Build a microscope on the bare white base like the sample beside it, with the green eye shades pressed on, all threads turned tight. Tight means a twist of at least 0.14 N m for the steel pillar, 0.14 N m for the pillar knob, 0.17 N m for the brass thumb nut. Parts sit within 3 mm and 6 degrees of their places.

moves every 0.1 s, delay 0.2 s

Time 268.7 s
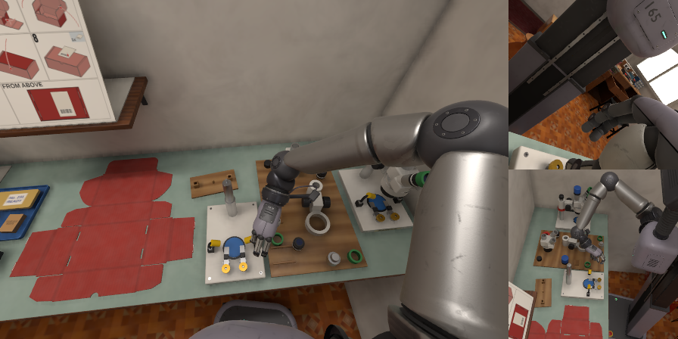C554 R503634290488596476463473411031t513518605i520561606m505561606r492534555e559547295

B495513464
B497508479
hold
hold
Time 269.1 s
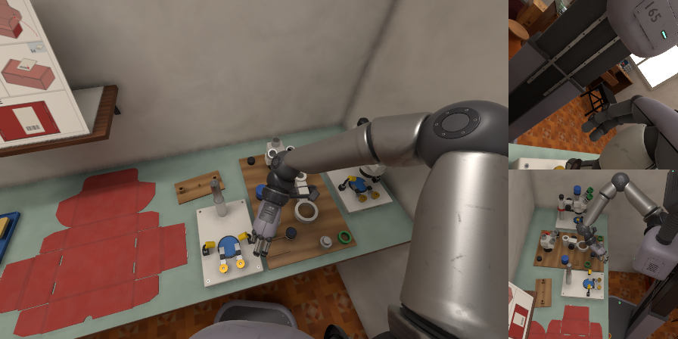C554 R503634290488596476463473411031t513518605i520561606m505561606r492534555e559547295

B500500500
R500502500
R499509499e500509500
R499518499e500518500
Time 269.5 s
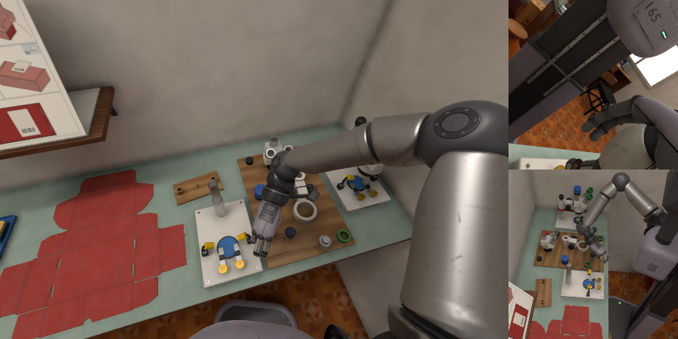C554 R503634290488596476463473411031t513518605i520561606m505561606r492534555e559547294

R499527499e500527501
R499531500e499530502
R499529500e499529501
R499527500e500527500
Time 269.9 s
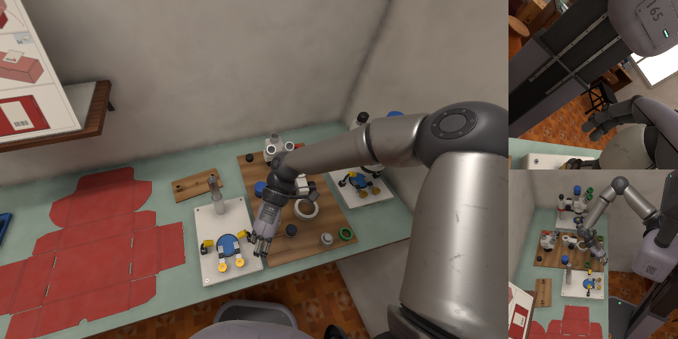C554 R503636290488596476463473411031t513518605i520561606m505561606r492534555e559548295

R499525499e501526499
R500526499e501527500
R500525499e500525500
R499522500e500523499
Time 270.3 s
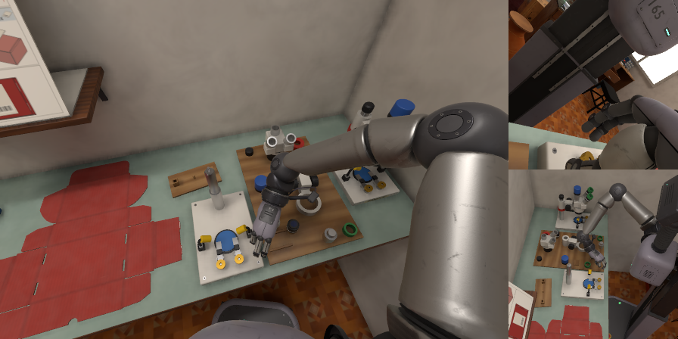C554 R503636290488596476463473411031t513518605i520561606m505561606r492534555e559548295

R499514500e501517498
hold
hold
hold
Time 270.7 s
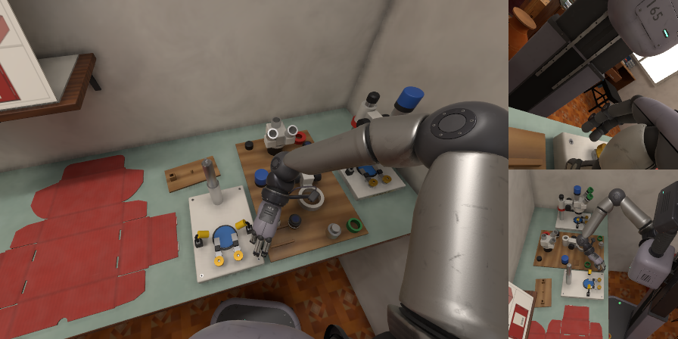C554 R503634290488596476463473411031t513518605i520561606m505561606r492534555e559547294

R499499500500501500500
R500492502500506499500t500492500i500508500m500508500
R502483506500512497500t500483500i500517500m500517500
R505476513500517496500t500481500i500518500m500518500
R507473520500521495500
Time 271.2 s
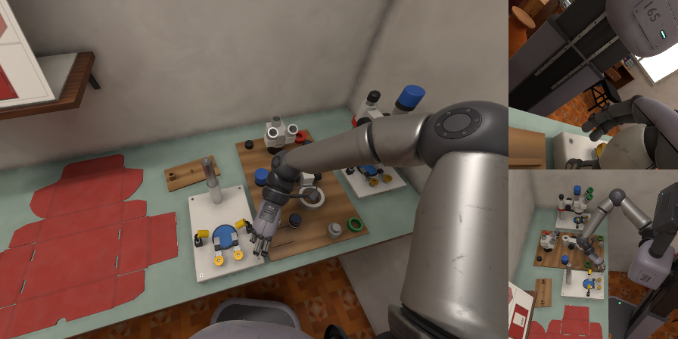C554 R503634290487596476461473412033t513517605i520562606m505562606r492534555e560547294

R509474526499523495500
R510476529499523495500
R510478531498523496500
R510480532498524496500
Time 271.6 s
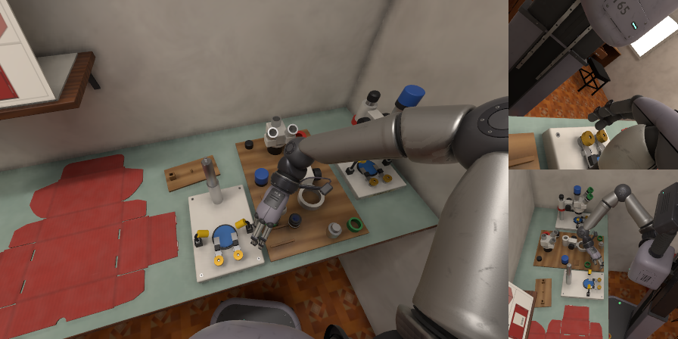C554 R505625296487597479441476423069t513498605i520580606m505580606r492534555e565541289

R511481533498524496500
R511482533498524495500
R511483533497523495500
R511483533497523496500
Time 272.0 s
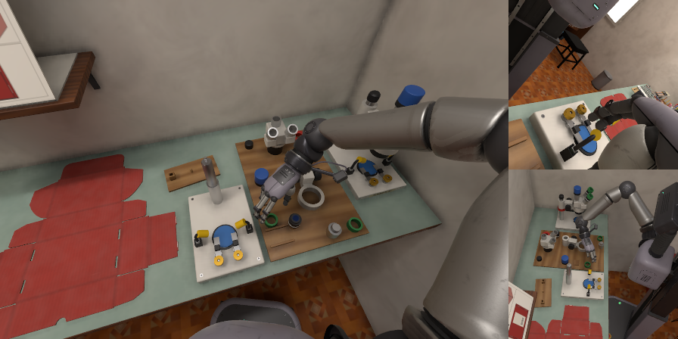C554 R509617309487597480419478446070t513497605i520580606m505580606r492534555e569538284

R511484534497523496500
R511485534497524496500e498494497
R512486535496524497500e496495498
R511486535496524497500e496497500
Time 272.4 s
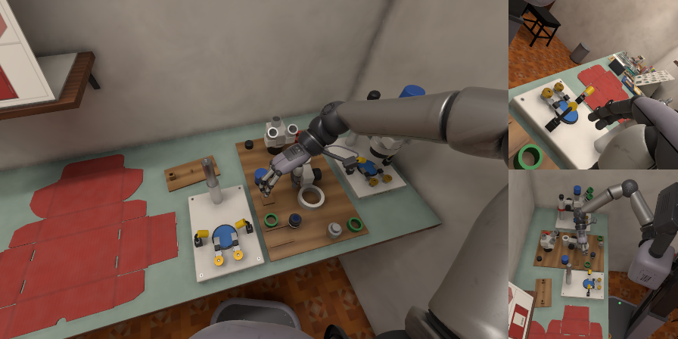C554 R513612320486597481406481471070t513497605i520580606m505580606r492534555e570536283

R512487535496524497500e497499501
R512487535496524497500e496499502
R512489535496523498500
R512489535496523498500
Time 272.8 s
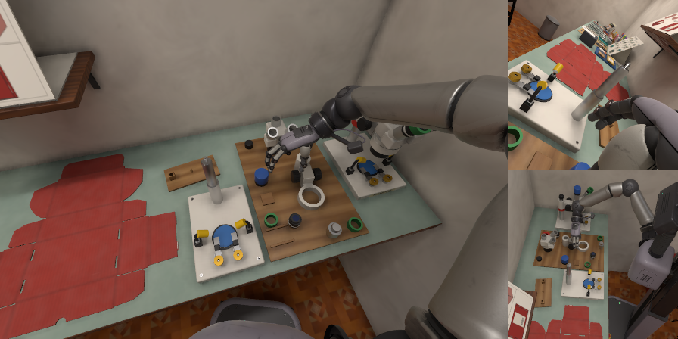C554 R517607333484597480401484500070t513497605i520580606m505580606r492534555e569535283

R512491536495524499500
R512491536495524499500
R512493536495524500500
R512493536495523500500
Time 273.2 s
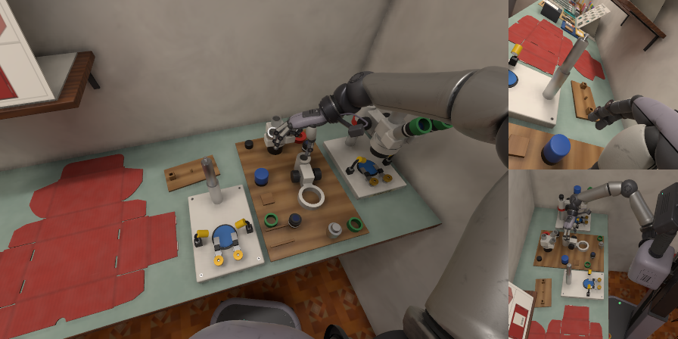C554 R522604345480596479405486528070t513497605i520580606m505580606r492534555e567536284

R512495536496523500500
R512496536496524500500
R513498536495524500500
R513501536495524501500
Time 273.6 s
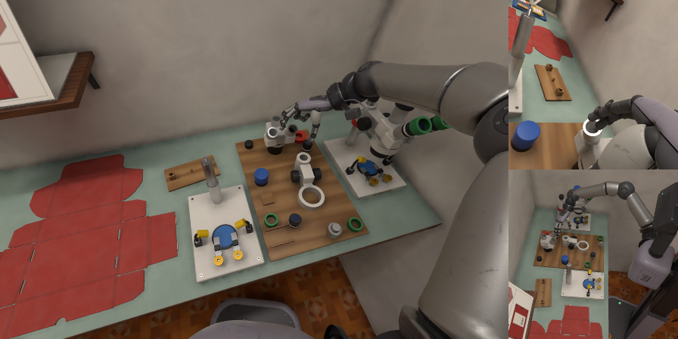C554 R526602358474595480416489554070t513497605i520580606m505580606r492534555e564539288

R513503536496524501500
R512506536496524502500
R512510535496524502500
R511514533496523503500
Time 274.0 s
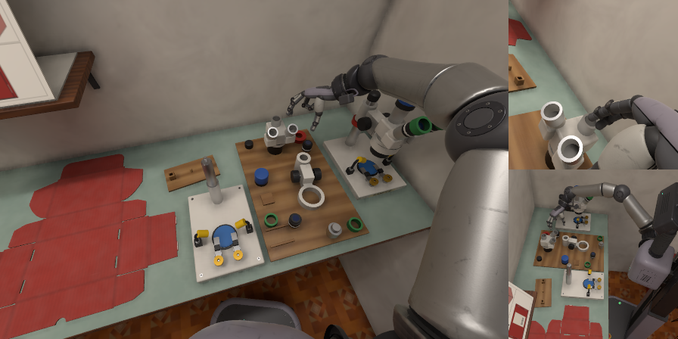C554 R530602369469593482432492573070t513497605i520580606m505580606r492534555e561542291

R511519530496523502500
R510523527497524503500
R509527523497524503500
R507531520497524503500
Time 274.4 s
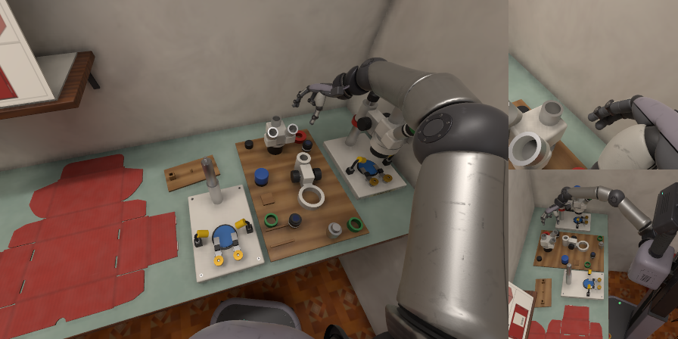C554 R534607382461591487458495591070t513497605i520580606m505580606r492534555e558551296

R505534515497524504500
R504536511498524504500
R503536507498523504500
R502534503498521504500
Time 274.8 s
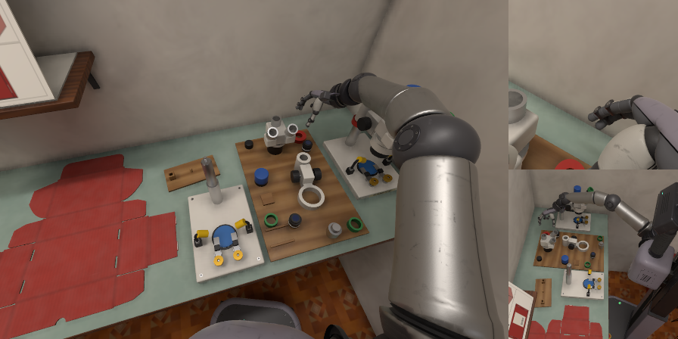C554 R537618389454589495486498599070t513498605i520580606m505580606r492534555e556557298

R500527501499517503500
R499519499499512502500
R499510499500507501500
R499504499500503500500
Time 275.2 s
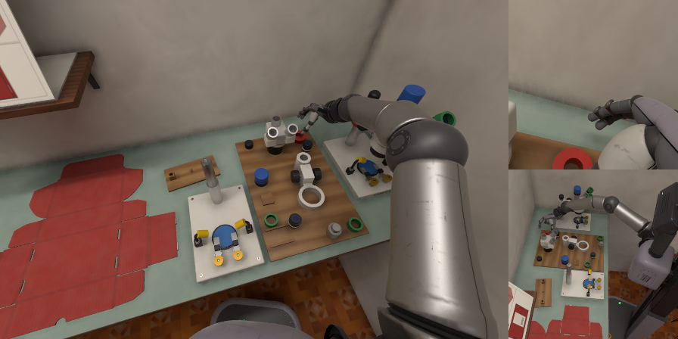C554 R537629391451587505509500600070t513498605i520580606m505580606r492534555e556559299

hold
hold
hold
hold
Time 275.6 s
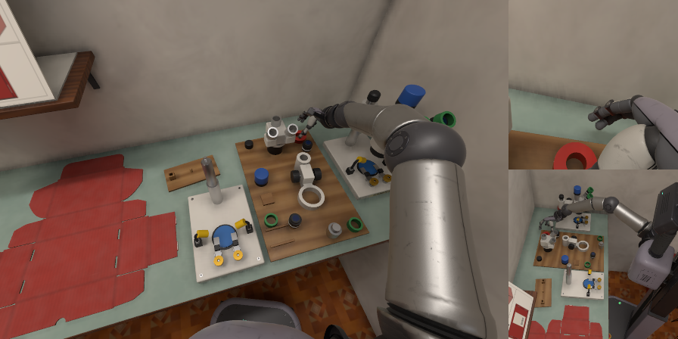C554 R537631391450587507513500599070t513498605i520580606m505580606r492534555e556559299

hold
hold
R498498499
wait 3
R500509499
R500519499
R501525499
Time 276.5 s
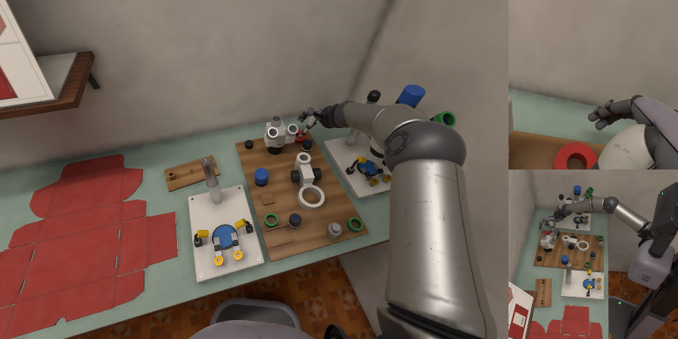C554 R537632391451587507513500599070t513498605i520580606m505580606r492534555e556560299

R500524500
R500519499
R499514499
R499508499
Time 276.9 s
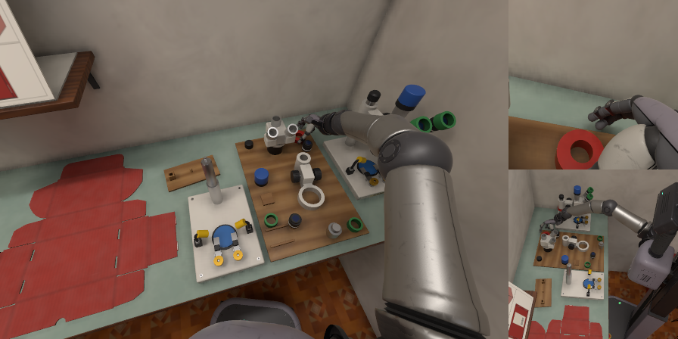C554 R538640391451587507513500599070t513498605i520580606m505580606r492534555e556566300

hold
hold
Rt500504500i500498500m500496500
Ri500497500
Rt500504500
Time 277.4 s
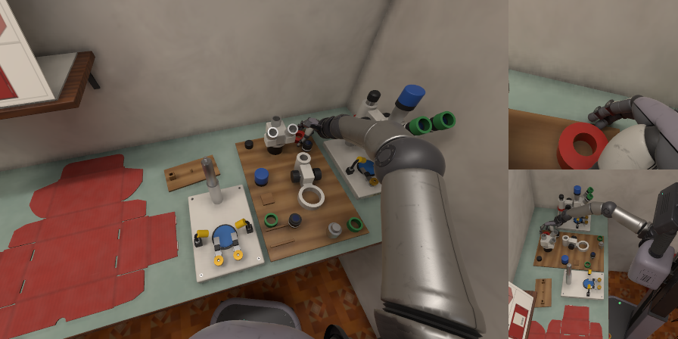C554 R538642391451587507513500599069t513498605i520580606m506580606r492534555e556568300

Rt500504500i500497500m499495500
Rt500504500i500497500
Rt500504500m499495500
Rt500504500i500497500m500495500
Rt500504500i500497500m500495500
Rt500504500m500495500
Rt500504500i500497500m499495500
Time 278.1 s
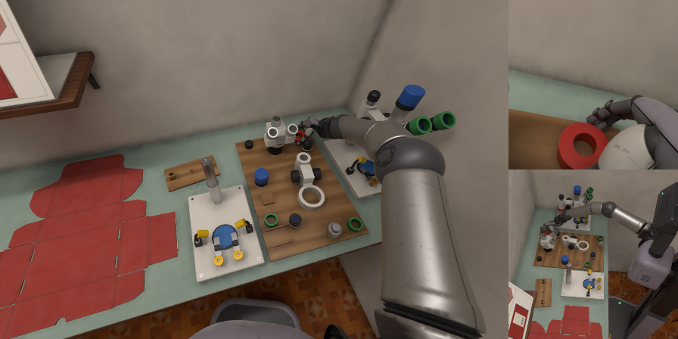C554 R538642391451587507513500599053t513507605i520573606m506573605r492534555e556568300

Rt500504500i500497500m499495500
Rt500499500m499495500
Rt500502500i500501500m500498500
Rt500510499i499498500m500496499r500500499
Rt501517498i499495500m500493499r500500497
Rt501517498i499493500m499492499
Rt501517497i500491499m499490498
Rm499489498r500500498
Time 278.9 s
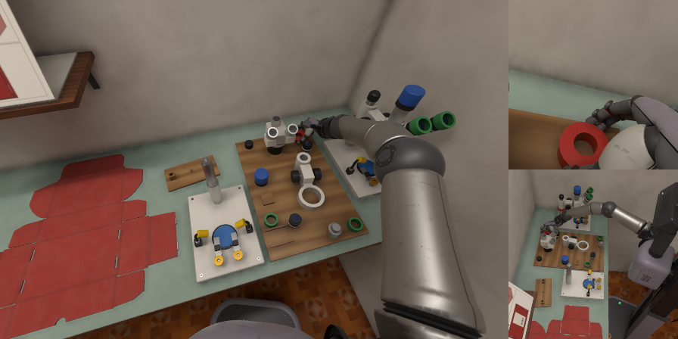C554 R538642391451587507513500599047t513511605i520571606m506571605r492534553e556568300

Rr500500498
Rr500500498
hold
Rr500501498
hold
R499492499500499500500
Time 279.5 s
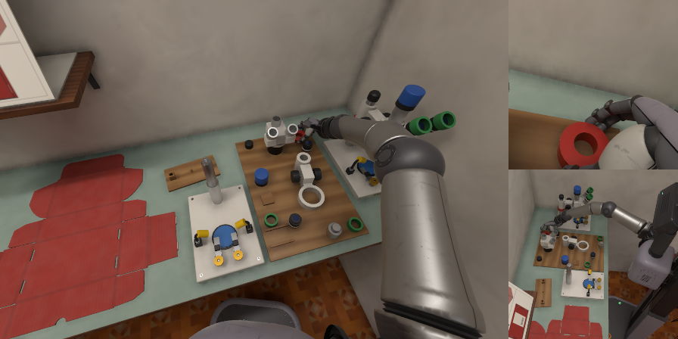C554 R538642391451587507513500599047t513511604i520570605m505571605r492534549e556568300

R499478499500497500500r500501498
R498459498500492500500
R495443496500486500500
R491435492500481500500
R486433487500478500500e496467493
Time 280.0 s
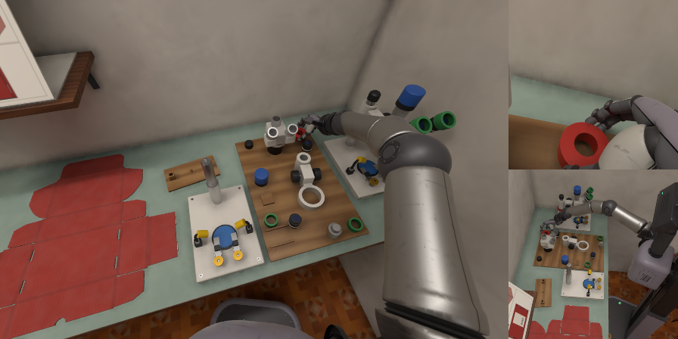C554 R537634391450587504508500600046t513511604i520570605m505570605r491535547e557562299

R480435482500478500500
R473439477500477500500
R468444471500477500500
R464449467500477500500
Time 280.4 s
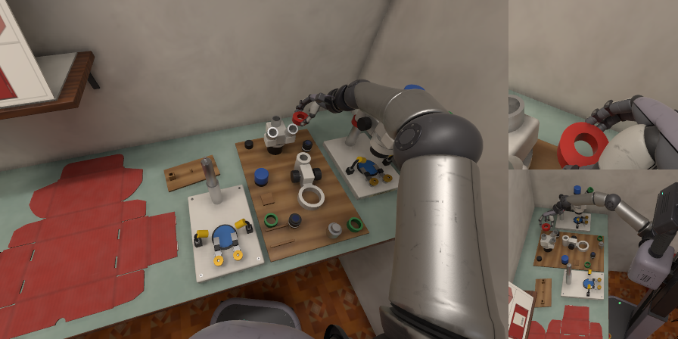C554 R532613386451587492483500599046t513511604i520570605m505570605r491535547e556550296

R460455463500478500500
R457460460500478500500
R454465458500477500500
R453469456499477500500
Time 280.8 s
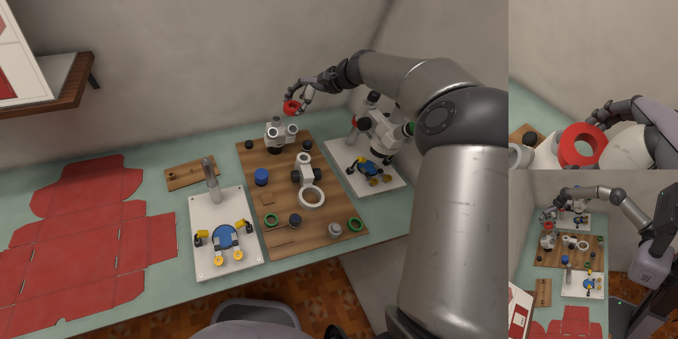C554 R521596375455587479458500591046t513511604i520570605m505570605r491535547e554538291

R452474455499477500500
R451477454500478500500
R450481453500478500500
R449484453500477500500t499517498i499492500m501490499r500501500
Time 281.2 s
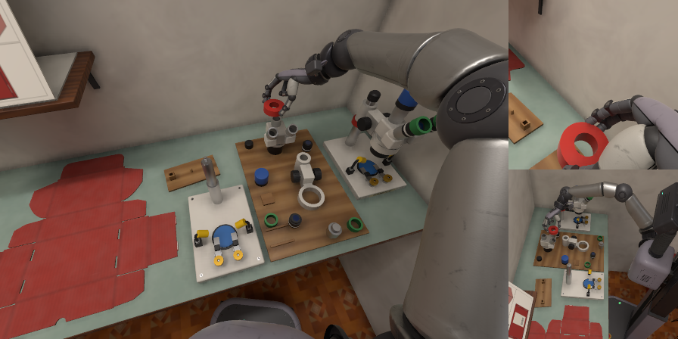C554 R505586359462587468435500576046t513511604i520570605m505570605r491535547e551530286

R448488453500477500500
R448492452500477500500
R449497452500478500500
R449503453499478500500t502518497
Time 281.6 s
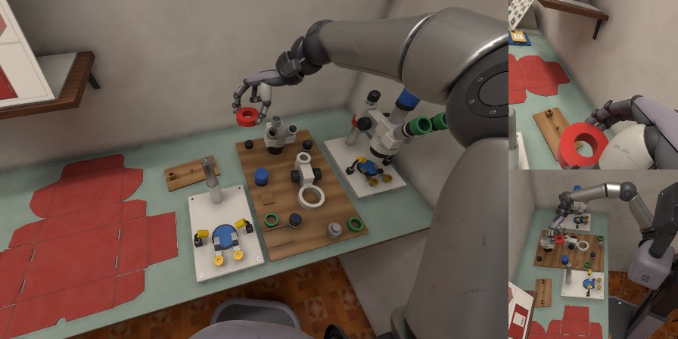C554 R489581343472587459417500556047t512511605i520570606m506570605r491536547e546525283

R456511459499480500500e478499502
R467519469499483500500
R480519481500488500500
R490513491
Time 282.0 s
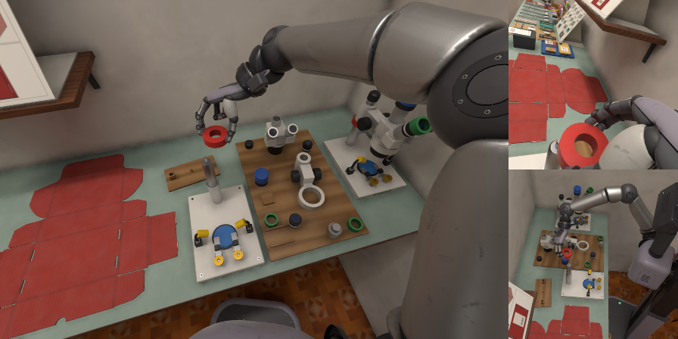C554 R473583328483587453406500534046t512511605i520570606m506570605r491536547e539524283

hold
hold
hold
hold
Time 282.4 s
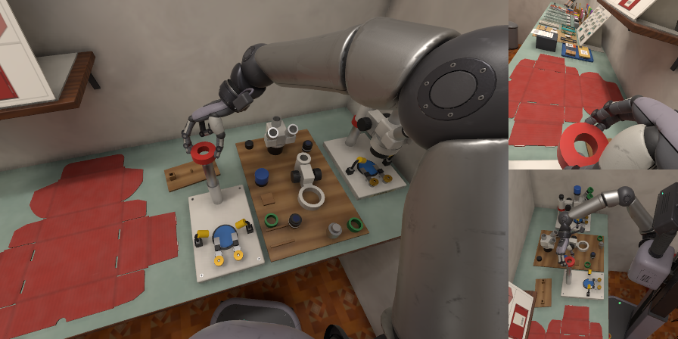C554 R470587325487587452404500526046t512511605i520570606m506570605r491536547e537526284

hold
hold
R501500500
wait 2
Rt503518497i498493499
R499499499
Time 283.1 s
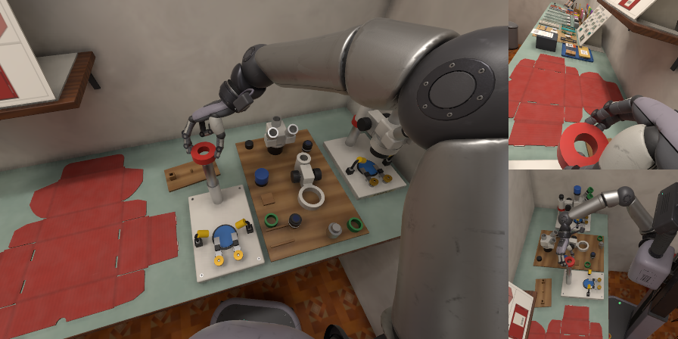C554 R470588325487587452404500526046t512511605i520570606m506570605r491536547e537526284

hold
hold
R499500498502500500500
R499501498504500500500t500517497
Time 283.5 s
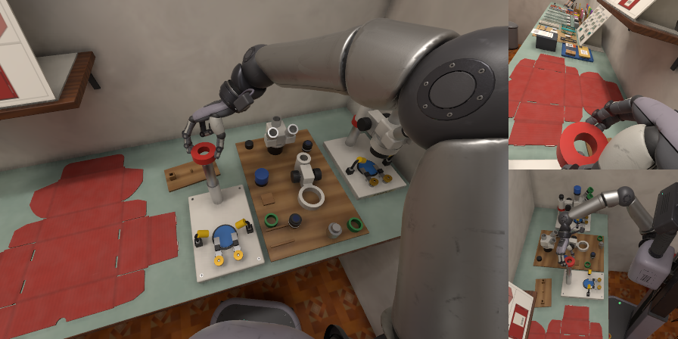C554 R470588325487587452404500526047t514511605i519570605m506570605r491536547e537526284

R499502498504500500500
R499502499
R499505499
R499507500
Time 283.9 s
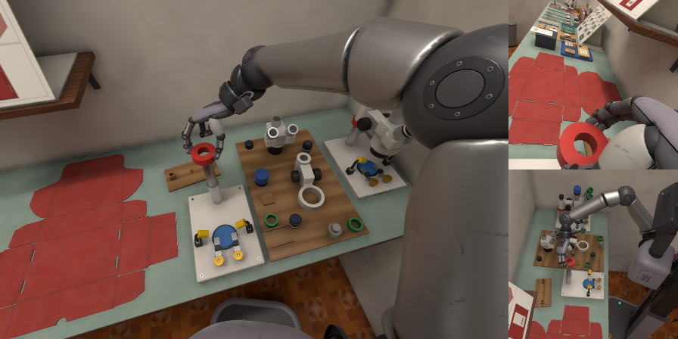C554 R470588325487588455404499526047t514511605i519570605m506570605r491536547e538525284

R500509499
R500508499
R500508499
R499507500t499517497
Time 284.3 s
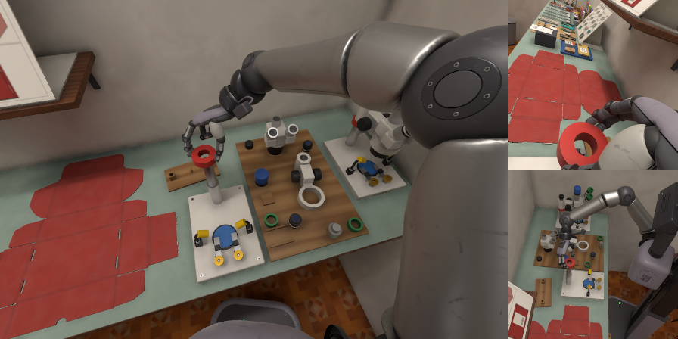C554 R470591324487588455404499526047t514511604i519570605m506570605r491536547e538526284

R499505500
hold
hold
hold
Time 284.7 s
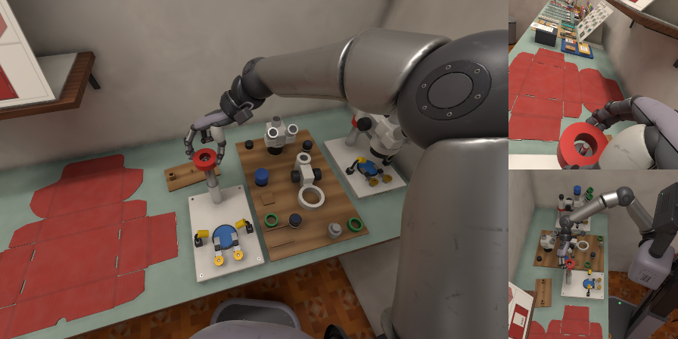C554 R470593325487588455404499526047t513511604i519570605m506570605r491536547e538527285

R500508499
R500517499
R500524499
R499527499
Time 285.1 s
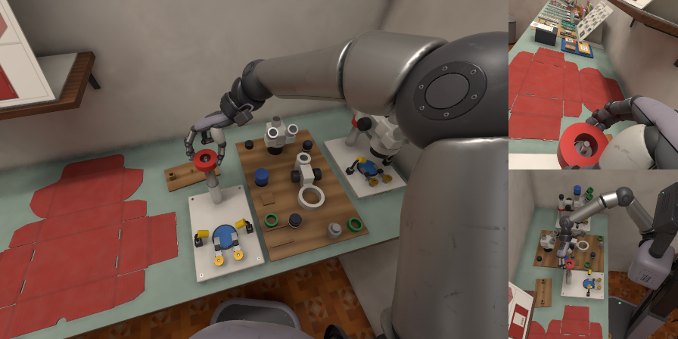C554 R470596325487588455404499526047t512511604i519570605m506570605r491536547e538528286

R499528499
R499529499
R499529499
R499528499
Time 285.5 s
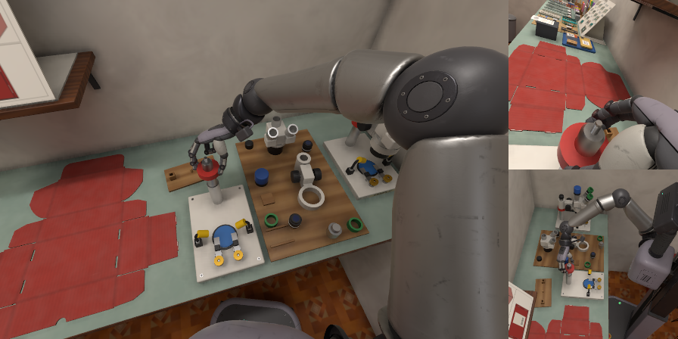C554 R470605325487588455404499526047t512511604i519570605m506570605r491536547e538532289

R499524499
R500518499
R500511499
hold
